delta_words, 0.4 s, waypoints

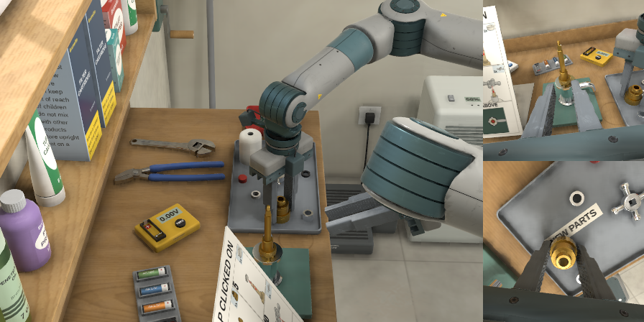R 70 912 977, 0 100 0, 74 0 68, 42. L 149 765 795, -91 42 4, 4 0 100, 26. Base. Camera 1775, -1 62 78, 100 1 0

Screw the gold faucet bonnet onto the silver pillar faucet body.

R up 23 tipaway 0 close 10 L right 0 B500500500
